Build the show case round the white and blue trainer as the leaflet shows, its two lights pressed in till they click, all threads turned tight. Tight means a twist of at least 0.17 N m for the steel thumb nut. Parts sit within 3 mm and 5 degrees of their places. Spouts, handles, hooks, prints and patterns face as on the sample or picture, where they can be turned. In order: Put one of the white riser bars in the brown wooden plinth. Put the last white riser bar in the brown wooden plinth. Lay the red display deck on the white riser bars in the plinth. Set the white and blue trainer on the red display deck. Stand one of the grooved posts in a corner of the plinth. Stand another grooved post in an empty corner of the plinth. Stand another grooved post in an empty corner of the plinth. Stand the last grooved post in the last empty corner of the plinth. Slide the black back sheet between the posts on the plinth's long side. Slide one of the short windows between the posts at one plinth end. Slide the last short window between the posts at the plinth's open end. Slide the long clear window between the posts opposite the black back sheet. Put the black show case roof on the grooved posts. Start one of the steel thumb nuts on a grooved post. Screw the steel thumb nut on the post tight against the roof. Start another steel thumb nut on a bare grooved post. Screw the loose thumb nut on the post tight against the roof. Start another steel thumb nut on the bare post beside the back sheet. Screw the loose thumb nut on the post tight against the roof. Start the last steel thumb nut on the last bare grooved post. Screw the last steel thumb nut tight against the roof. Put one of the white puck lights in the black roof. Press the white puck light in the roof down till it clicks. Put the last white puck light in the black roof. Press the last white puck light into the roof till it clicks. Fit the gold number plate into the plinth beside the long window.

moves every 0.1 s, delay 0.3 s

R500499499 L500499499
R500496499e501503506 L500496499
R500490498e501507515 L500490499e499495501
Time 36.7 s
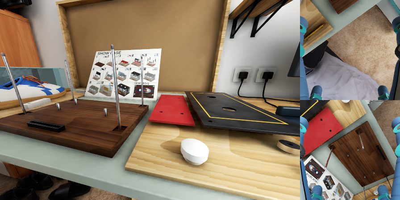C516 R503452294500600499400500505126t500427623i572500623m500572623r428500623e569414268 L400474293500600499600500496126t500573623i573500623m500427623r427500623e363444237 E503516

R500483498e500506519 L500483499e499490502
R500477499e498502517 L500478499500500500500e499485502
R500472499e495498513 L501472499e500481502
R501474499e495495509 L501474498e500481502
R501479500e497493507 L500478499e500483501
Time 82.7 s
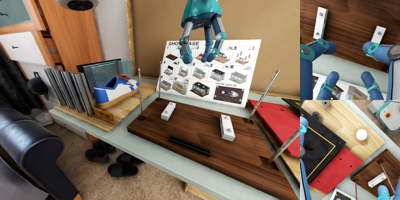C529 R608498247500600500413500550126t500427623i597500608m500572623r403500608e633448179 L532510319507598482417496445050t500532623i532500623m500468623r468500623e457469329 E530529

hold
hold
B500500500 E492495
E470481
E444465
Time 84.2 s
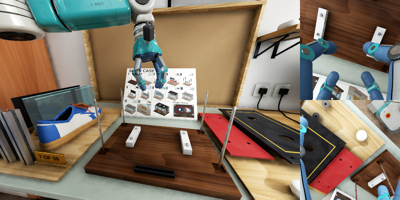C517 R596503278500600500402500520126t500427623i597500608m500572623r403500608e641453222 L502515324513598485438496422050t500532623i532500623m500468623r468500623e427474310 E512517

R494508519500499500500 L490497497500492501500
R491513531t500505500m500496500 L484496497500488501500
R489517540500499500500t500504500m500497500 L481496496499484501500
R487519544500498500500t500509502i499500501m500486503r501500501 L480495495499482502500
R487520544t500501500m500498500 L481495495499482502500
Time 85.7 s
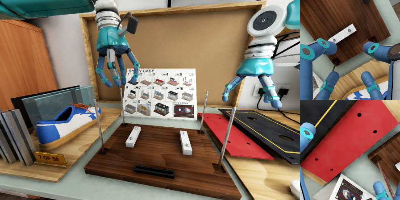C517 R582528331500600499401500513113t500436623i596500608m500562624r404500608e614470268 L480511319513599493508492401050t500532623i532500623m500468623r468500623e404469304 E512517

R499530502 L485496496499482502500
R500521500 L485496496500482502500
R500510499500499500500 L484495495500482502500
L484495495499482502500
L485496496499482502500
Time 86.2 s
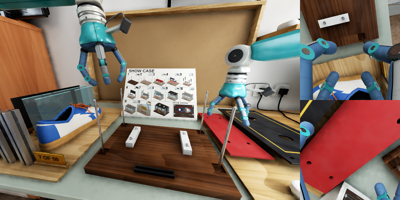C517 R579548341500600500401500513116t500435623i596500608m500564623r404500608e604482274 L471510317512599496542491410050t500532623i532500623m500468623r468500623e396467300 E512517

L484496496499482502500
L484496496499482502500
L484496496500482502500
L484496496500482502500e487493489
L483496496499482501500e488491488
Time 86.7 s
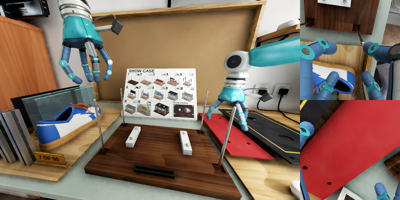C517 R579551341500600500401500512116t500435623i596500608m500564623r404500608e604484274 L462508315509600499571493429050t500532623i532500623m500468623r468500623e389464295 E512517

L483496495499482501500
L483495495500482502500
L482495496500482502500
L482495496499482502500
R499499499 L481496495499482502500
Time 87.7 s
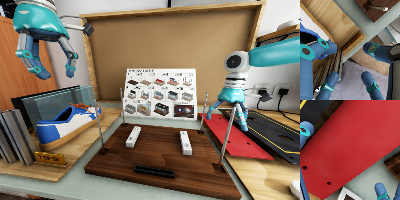C517 R579551341500600500401500512116t500435623i596500608m500564623r404500608e604484274 L443505312502600500600498492050t500532623i532500623m500468623r468500623e376458282 E512517

hold
hold
hold
R496504500501501500500
R492510501
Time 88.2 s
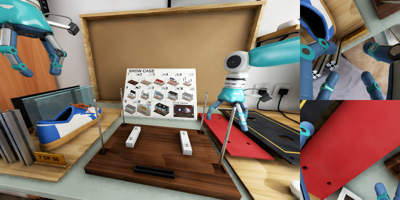C517 R579551341500600500401500512116t500435623i596500608m500564623r404500608e604484274 L436504310500600500599500513050t500532623i532500623m500468623r468500623e372457277 E512517

R493511501
R496509501
R499508500
R500508499e498502501
R502504498
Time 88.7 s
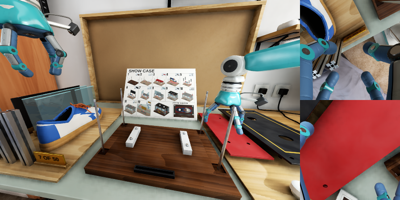C517 R577554341500600500401500513116t500435623i596500608m500564623r404500608e602486275 L436504310500600500599500512050t500532623i532500623m500468623r468500623e372457277 E512517

R505500498
R506499499
R506499499
R506499498
R506499498
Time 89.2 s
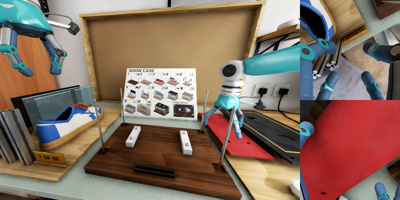C517 R578558341500600500401500513116t500435623i596500608m500564623r404500608e602487275 L436503310500600500599500512050t500532623i532500623m500468623r468500623e372457277 E512517

R502498499t500498500
R499498500
Rt500498500
hold
R499498499t500501500
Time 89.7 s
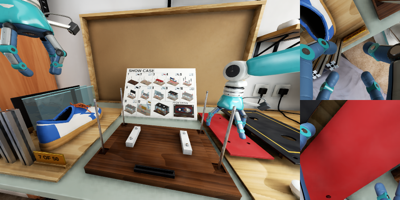C517 R580558341500600500401500513115t500436623i596500608m500564623r404500608e603487275 L436503310500600500599500512050t500532623i532500623m500468623r468500623e372457277 E512517

hold
R499499499
R499503499
R499507499
R500507499
R499506499
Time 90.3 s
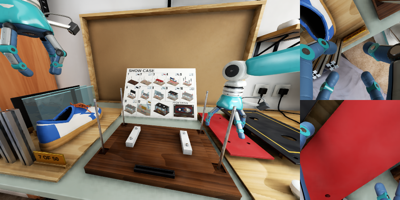C517 R580558341500600500401500513115t500436623i596500608m500564623r404500608e603487275 L436503310500600500599500512050t500532623i532500623m500468623r468500623e372457277 E512517

hold
hold
Rt500504500m500495500
Rt500505500
Rm500495500
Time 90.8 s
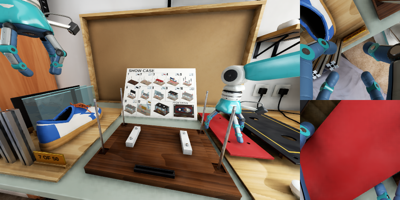C517 R579562341500600500401500513115t500436623i596500608m500564623r404500608e602489275 L436503310500600500599500512050t500532623i532500623m500468623r468500623e372457277 E512517

Rt500503501m500493501
Rt500513502i497500503m500478502r503500503
Rt500523501i495500504m500464499r505500504
Rt500527500i495500504m500461497r505500504
Rt500529498i495500504m500461495r505500504
Ri495500504r505500504
R500499499t500528499i495500504r505500504
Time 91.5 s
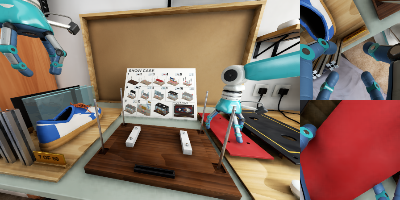C517 R579561341500600500401500513106t500439624i593500611m500558624r407500611e602489275 L436503310500600500599500512050t500532623i532500623m500468623r468500623e372457277 E512517

Rt500527499i494500504r506500504
R500497499
R500487499
R500475499i494500504r506500504
R500462499
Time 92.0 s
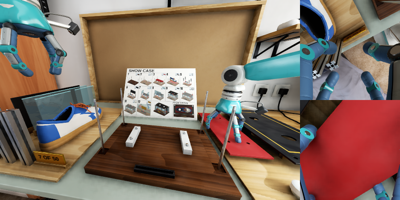C517 R579561341500600500401500513106t500440623i588500615m500559623r412500615e602489275 L436503310500600500599500512050t500532623i532500623m500468623r468500623e372457277 E512517

R500455499
R499452500e503473500
R500453499r504500503e502473500
R500453499 L499499499
R500453499500499500500t500528499r503500502
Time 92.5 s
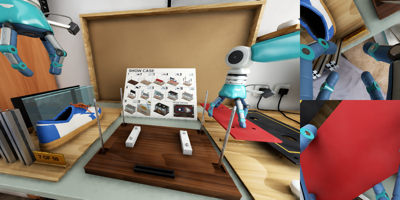C517 R579547341500600501401500513106t500440623i587500616m500559623r413500616e605482274 L436503310500600500599500512050t500532623i532500623m500468623r468500623e372457277 E512517

R500453499
R499453498
R498453498
R496456498500498500500e493478499
R486462496500492500500e491479499
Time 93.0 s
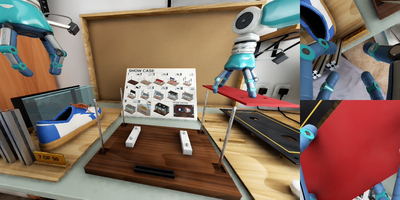C517 R579520341500600500401500512106t500440623i587500616m500559623r413500616e605468273 L436503310500600500599500512050t500532623i532500623m500468623r468500623e372457277 E512517

R477472493500486499500
R471485491500483500500
R470494491500482500500
R470498491500482500500
R470498491500482500500
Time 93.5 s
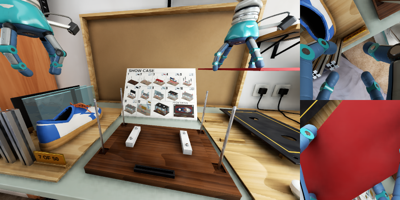C517 R572501339501600501400501497106t500440623i587500616m500559623r414500616e601458273 L436503310500600500599500512050t500532623i532500623m500468623r468500623e372457277 E512517

R470498491500481500500
R472498492500482500500
R472498492500482500500
R471498491500481500500
R471498491500481500500e487496503
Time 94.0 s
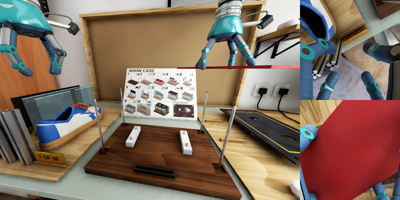C517 R556501334500600500407501462106t500440623i587500616m500559623r414500616e597457275 L436503310500600500599500512050t500532623i532500623m500468623r468500623e372457277 E512517

R472498491500482500500
R472498492500482500500
R472498492500482500500
R472498492500482500500
R471498491500482500500
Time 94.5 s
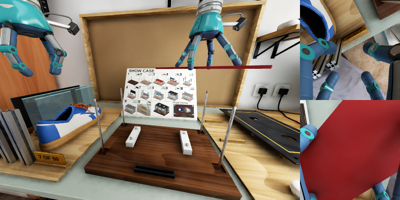C517 R540501330501600500426501432106t500440623i587500616m500559623r414500616e589456278 L436503310500600500599500512050t500532623i532500623m500468623r468500623e372457277 E512517

R471498491500482501500
R471499491500481501500
R470499491500481500500
R470501491500482500500
R473513492500485500500
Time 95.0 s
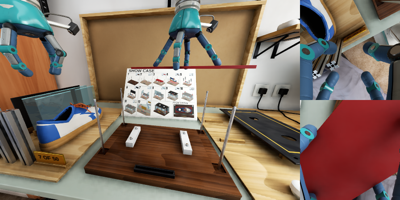C517 R524501326500600500455500411106t500440623i587500616m500559623r414500616e580457280 L436503310500600500599500512050t500532623i532500623m500468623r468500623e372457277 E512517

R479527494500488500500e487511503
R488537496500493500500
R496541498
R500543499
R500543500
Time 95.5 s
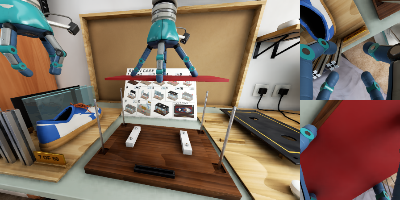C517 R510510322500600500482500402106t500440623i587500616m500559623r414500616e570460281 L436503310500600500599500512050t500532623i532500623m500468623r468500623e372457277 E512517

R500543500
R500542499
R500543499e498522500
R500541500
R500533499
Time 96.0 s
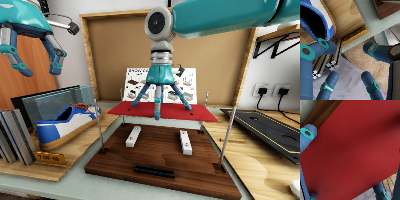C517 R510534322500600500483500401106t500440623i587500616m500559623r414500617e570474283 L436503310500600500599500512050t500532623i532500623m500468623r468500623e372457277 E512517

R500522499
R500510499
R500502499
hold
hold
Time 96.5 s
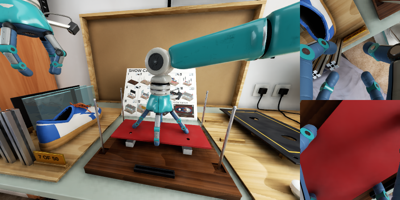C517 R510553322500600500483500402106t500440623i587500616m500559623r414500617e568485283 L436503310500600500599500512050t500532623i532500623m500468623r468500623e372457277 E512517

R499500500501499500500
R499502500
R499503499500499501500
R499503499
R500503500
R500503499
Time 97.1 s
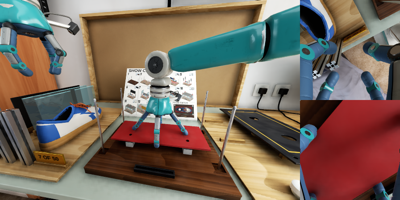C517 R510554322500600501484501401106t500440623i587500616m500559623r414500617e568486283 L436503310500600500599500512050t500532623i532500623m500468623r468500623e372457277 E512517

R500502499
hold
hold
Rt500521500i496500502m500470498r499500499
Rt500507501i499500501m500490501r501500500
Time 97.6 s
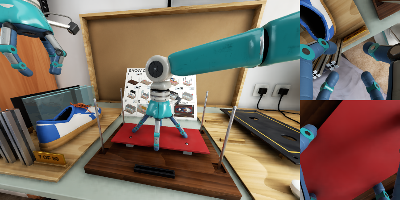C517 R510557322499600500484500401106t500440623i587500616m500559623r414500617e568488282 L436503310500600500599500512050t500532623i532500623m500468623r468500623e372457277 E512517

Rt500499500i500500501m500501500r500500501
Rt500498500m500502500
Rt500497500i501500500m500503500
Rt500497500i499500501m500503500r502500501
Ri499500500r499500500
Rm500501500r500500501
hold
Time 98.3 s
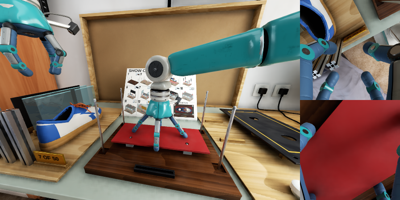C517 R510556322499600500484500401112t500436623i588500615m500562623r414500616e568488282 L436503310500600500599500512050t500532623i532500623m500468623r468500623e372457277 E512517

Ri498500501r501500501
Ri499500501
Ri497500502
Ri499500501
Ri498500502 Lt500501500i501500500m500499500
Lt500512502i512500502m500488502r489500502
Ri499500501 Lt500538500i538500500m500462500r463500500
Ri499500500 Lt500556489i557500489m500443489r443500488
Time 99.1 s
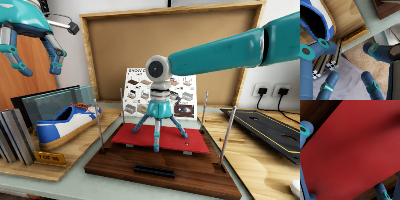C517 R510556322499600500484500401116t500434623i587500615m500564623r413500616e568488282 L436503310500600500599500512050t500532623i532500623m500468623r468500623e372457277 E512517

Ri501500500 Lt500555477i558500475m500442475r441500475
Lt500537475i539500474m500461474r460500474
hold
Ri499500501 Lt500506493r493500492
Rr501500501
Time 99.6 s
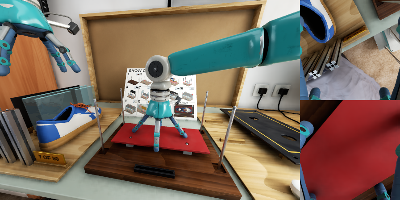C517 R510556322499600500484500401116t500434623i587500616m500564623r413500616e568488282 L436503310500600500599500512126t500588615i586500616m500414616r415500616e372457277 E512517

R500498499t500495500i501500499m500504500r498500499 L499499500500499500500t500498502i501500499m500500499r500500501
R500490499t500494500i505500496m500507500r496500497 L496499507500496500500t500489510i492500507m500508507r510500509
R500479500t500496500r492500493 L492500515500492500500i491500507m500508506r513500510
R500468500i505500496r492500494 L487502524499487500500i493500505m500505503r513500509
R499461499 L483503531499483500500i499500500m500500499r512500508
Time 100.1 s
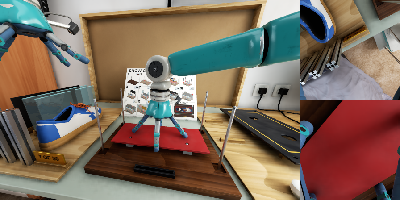C517 R510556322499600500484500401119t500433623i588500615m500565623r413500616e568488282 L436503310500600500599500513126t500604600i601500603m500399603r397500602e372457277 E512517

R499457499i503500497e502474501 L482504533500482500500t500501497i502500497m500498497r505500503
R500455498 L482504534501482501500t500495503i503500496m500486486r505500504
R500455498r499500499 L482507534500482501500t500493505i503500496r503500502
R500455499i504500497 L482513533500482500500t500493505i506500494
R500456499 L487525524501487500500t500497502i513500488m500495495r502500502
